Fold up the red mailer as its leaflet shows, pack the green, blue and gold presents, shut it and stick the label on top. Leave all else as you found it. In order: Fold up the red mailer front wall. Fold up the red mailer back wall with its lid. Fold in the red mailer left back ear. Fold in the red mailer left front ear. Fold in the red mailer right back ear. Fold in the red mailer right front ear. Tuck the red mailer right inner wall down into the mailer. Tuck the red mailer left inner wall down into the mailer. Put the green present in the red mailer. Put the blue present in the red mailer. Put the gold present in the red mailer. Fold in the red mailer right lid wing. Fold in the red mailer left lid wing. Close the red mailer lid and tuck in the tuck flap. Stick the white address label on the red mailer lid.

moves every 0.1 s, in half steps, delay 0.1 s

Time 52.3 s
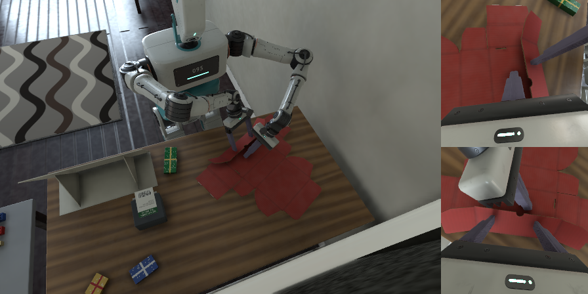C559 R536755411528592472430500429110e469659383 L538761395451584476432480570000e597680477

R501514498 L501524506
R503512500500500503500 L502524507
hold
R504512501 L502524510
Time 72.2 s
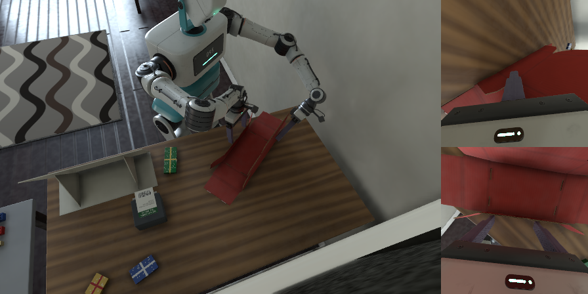C559 R527747420509599493443500418110e488647366 L577745412443572460461433436000e581678503

R456446446 L556480532487500481500e514480553
R460474416499500502480 L537490530483522476500
R462492400e398496454 L525498523481536472500
R464494399500502500500e394498463 L519498521481542469500
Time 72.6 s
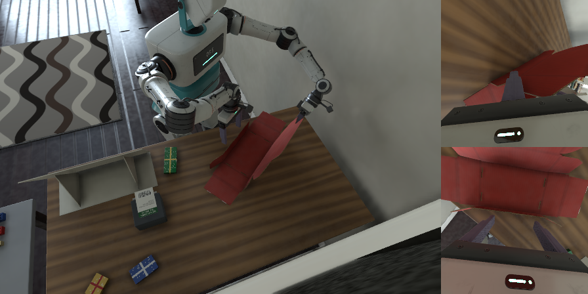C559 R519737409509599494443500418110e471641357 L588741418451574454453433442000e583674511

R465494400498502499500 L518498519480544468500
R465498400 L518496519480544468500
R472516401497500500500 L518498519480542468500
R484534405 L519498518480542468500
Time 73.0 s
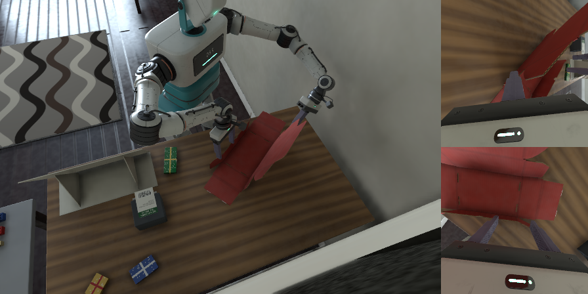C559 R511736387510599494443501418090e448643349 L592740422455579458424442472000e583673513

R492552411497500500500e459548490 L519500518480544468500e502490517
R499566419 L519500518480544468500
R501578429497500497500e489548494 L520502516480542468500
R501582444e501548496 L518508512480542468500
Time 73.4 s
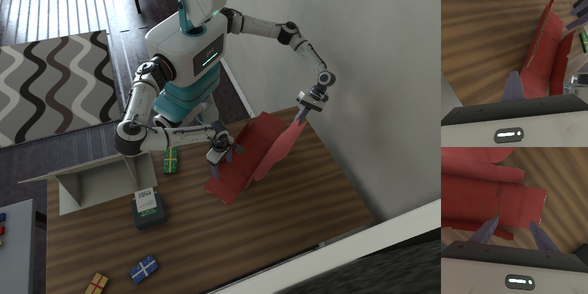C559 R510746367510599494443500418090e438652347 L596740426462583459408462508000e584672517

R500576469e508538496 L512516504480544468500
R500562490e517526498 L505522494478544467500
R500536500e508516499 L500524490480542468500
R502516501500500500500 L502522488481540469500
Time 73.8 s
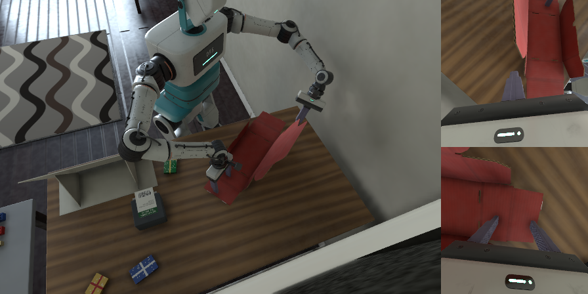C559 R510762359510599493443500418090e439660346 L599743427470585458410489543000e584673521

L502514488489524481500
L501506496497508495500
hold
L501502498
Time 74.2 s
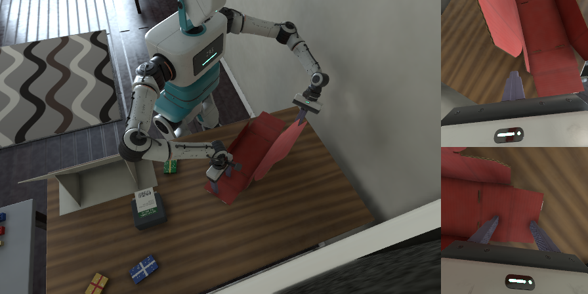C559 R510762359510599493443500418090e439660346 L599746426474586456420506559000e584675521

L498506496
L485526490503498505500
L471550485507498511500
L471562482508498512500
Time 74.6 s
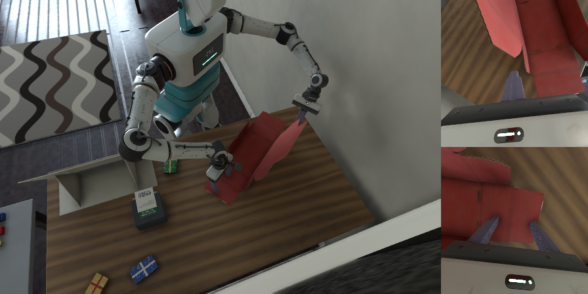C559 R510762359510599493443500418090e439661346 L598748425473586456419505559000e583676520

L473562486507496511500
L463536511497494503500e500510531
L450506537487490494500
L444490544483488489500
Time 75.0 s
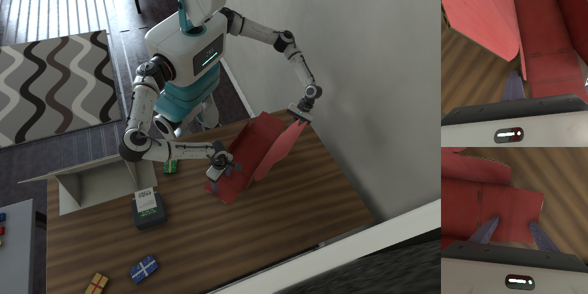C559 R510762359510599493443500418090e439660346 L590759423468585458418498557000e582682518

L441488525484486487500
L440488501487484481500
L438490481493486477500
L440492469500488474500
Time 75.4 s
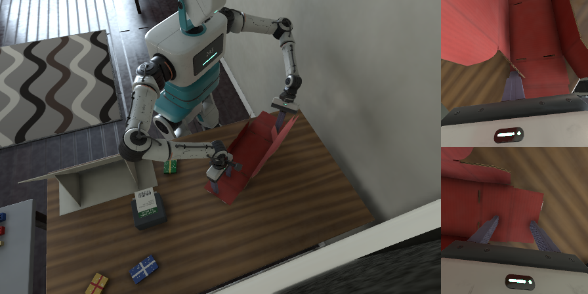C559 R510762359510599493443500418090e439661346 L578757429484582445413514546000e582678537

L441498471506490474500
L447502473510492475500
L469506459514492470500
L494508444516492467500
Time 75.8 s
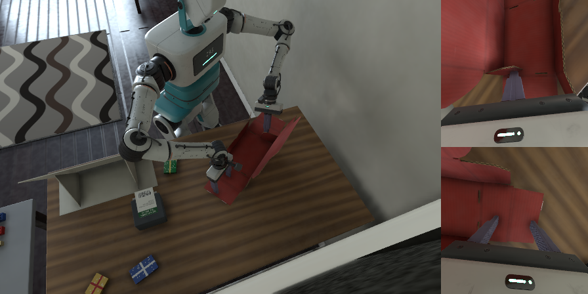C559 R510762359510599493443500418090e439661346 L565756423505585448414530541000e583678527

L510512446517494473500
L517512457514496480500
L518510468510498485500e489492447
L516510477508500491500
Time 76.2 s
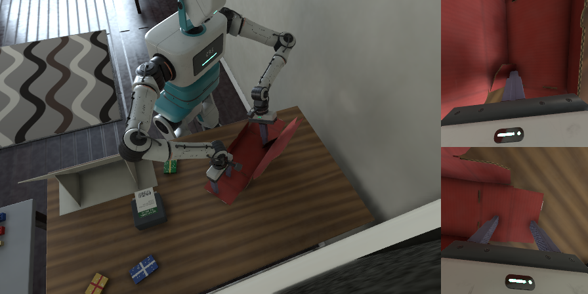C559 R510762359510599493443500418090e439661346 L565758412525588459419542541000e581680505

L510506488
L504504495501500498500
hold
L501502498
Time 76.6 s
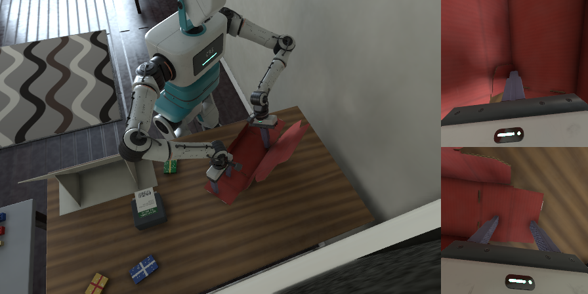C559 R510762359510599493443500418090e439661346 L567759410529588462421545543000e580679500

hold
hold
L469500526502498507500
L439498556506498512500
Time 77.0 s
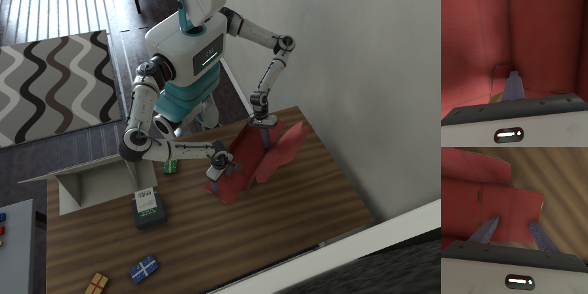C559 R510762359510599493443500418090e439661346 L567759410529588462421545543000e580679500

L441498573509496518500
L463500578511494522500
L504502581511494524500e520482578
L536502583511496524500e519474598
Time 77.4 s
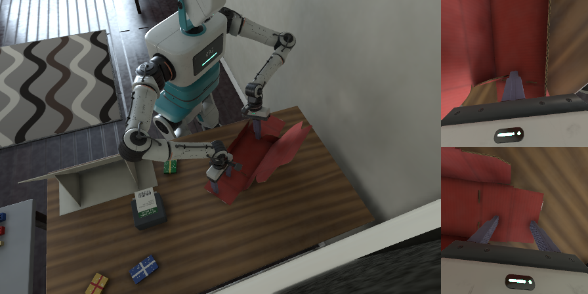C559 R510762359510599493443500418090e439661346 L556758424519592467415533542000e582679508

L532502588511496524500e510480598
L511502591511494524500e503484592
L492502586511494522500
L482500576509496518500
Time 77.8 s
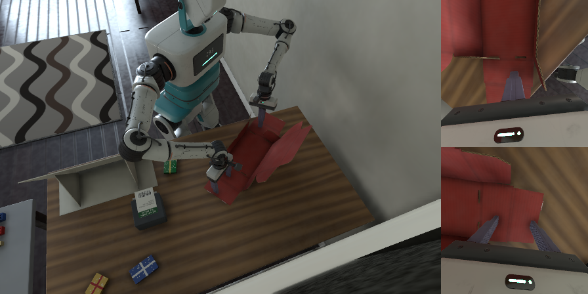C559 R510762359510599493443500418090e439661346 L560758444503597474409514540000e584675529

L480502566
L478502559503500503500
L468502549
L457502537
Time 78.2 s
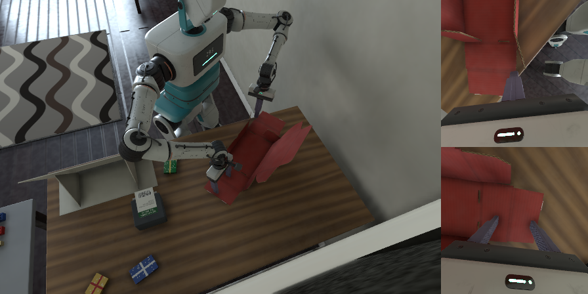C559 R510762359510599493443500418090e439661346 L555758459496597477408505539000e581674543

L449502518
L447504498
L459506472
L473508450e511512429
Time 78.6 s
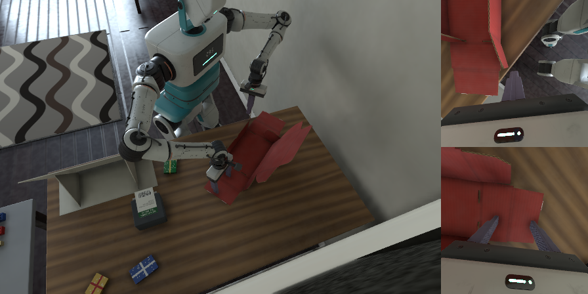C559 R510762359510599493443500418090e439661346 L545758464496597478408505539000e581676544

L485510439e509510425
L497510443e505508440
L530506473
L562502499500498503500
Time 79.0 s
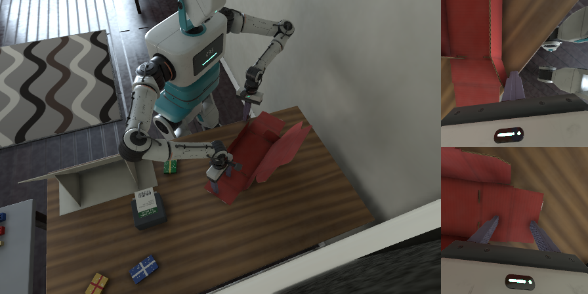C559 R510762359510599493443500418090e439661346 L541760452496598478408505539000e583679529

L565500486499486507500
L550500458500474513500
L531500440503470515500
L524500435506472515500
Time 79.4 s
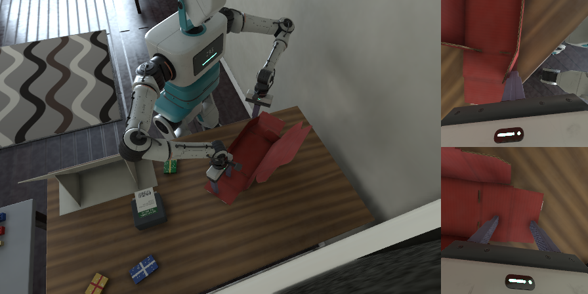C559 R510762359510599493443500418090e439661346 L553760448493597478405500530000e583677532

L519500438507476513500
L512500443510478513500
L486502447512488510500
L461502453513498506500e489500419
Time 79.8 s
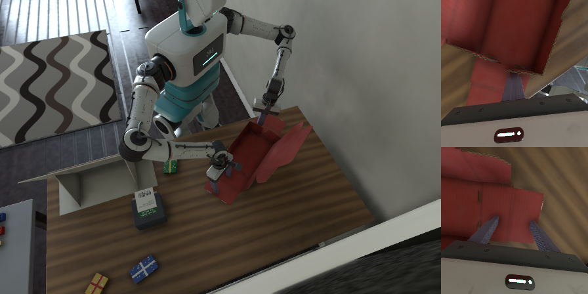C559 R510762359510599493443500418090e439661346 L557760435485597481401487510000e583679519

L448502463513510503500e486496425
L449502474510518500500
L458502476506518499500
L467502474503514500500
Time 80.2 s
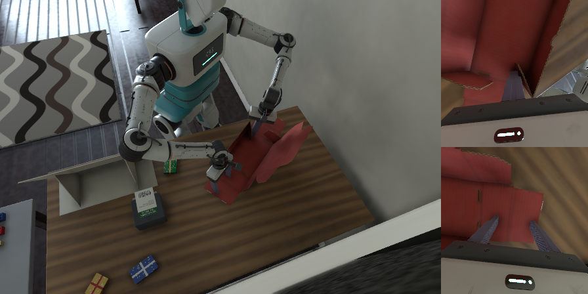C559 R510762359510599493443500418090e439660346 L547760427482598492403483515000e580679503

L471502479502512501500
L473502489502512501500
L485502496502508501500
L497502497
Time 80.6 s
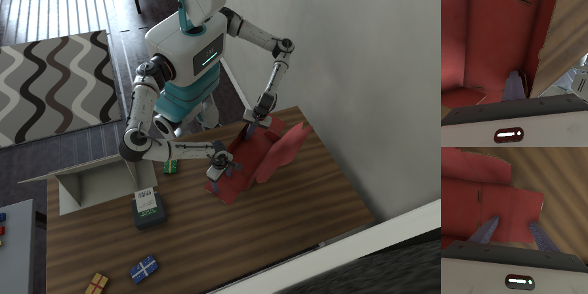C559 R510762359510599493443500418090e439660346 L541760423481598496405482524000e578680495

hold
hold
L530488470500494500500
L556472447500484497500
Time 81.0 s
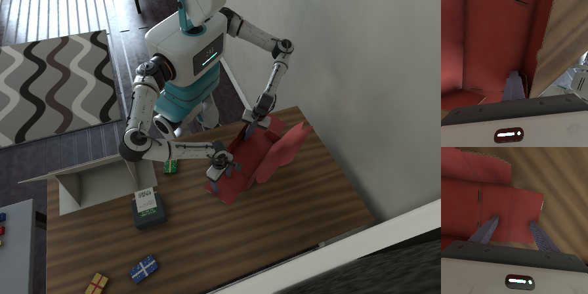C559 R510762359511599493443500418090e439660346 L541760422480598496405482525000e578680495

L550444463501464496500
R500512500500498500460 L534422499502448491540e518446519
R501484496499484494460 L525414526500440490540
R504454488500466490460 L523422544500438490540
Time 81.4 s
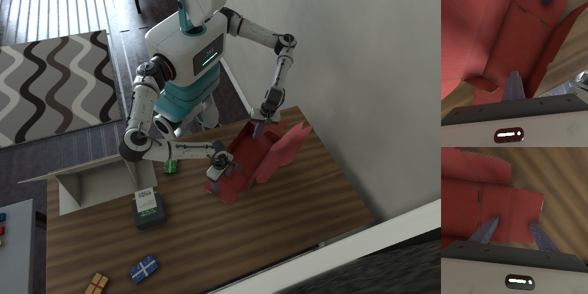C559 R510762359511599493444500417090e439660346 L551746418487599492401487495000e579673494

R513444474501450486500 L534446563500438490540
R519454464500442484460 L545474578502440491540
R524468455499438482460 L551498580502440491540e517486578
R525474453501436483460 L554518577502438491540e510494570
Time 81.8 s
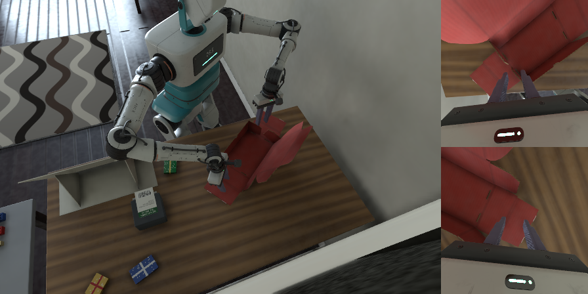C559 R513751353523597500480505402050e429659347 L558736432499599488413494451047e583665509

R531478456501436483460e494500501 L551544564502438491535e506510553
R540482463499436482465 L545570549502444491500
R550490471499436482500 L536586535502464494500
R553496479499436482500 L528588525501484498500
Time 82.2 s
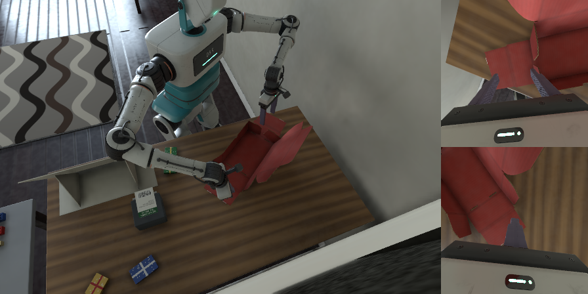C559 R521747344533593515528506404000e428660347 L568748446510599491441499419089e585667521

R558500485501436480500 L514578514
R558500488499436482500 L505562504
R557502487499436482500 L500534500
R554502487499440482500e596528511 L500512500
